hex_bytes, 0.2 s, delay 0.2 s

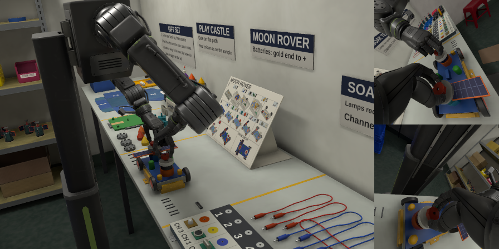R -127 530 1137, 1 100 -1, -94 1 35, 25, tips 11 20 104, 20 58 105, 5 57 104, -8 34 54, -18 33 48. L -179 531 1261, 0 100 1, -71 0 70, 24, tips 13 -21 104, 20 -58 105, 5 -57 104, -9 -34 52, -18 -33 47. Base. Camera 1451, -3 35 94, 100 9 0

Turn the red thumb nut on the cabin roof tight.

8088037F77F87FDD23E578008127F28027F37F58007EE7F48017FF7EE80080080080180C7FF8037F6CAAE278008008008008008008008008008028017ED800800800800800800
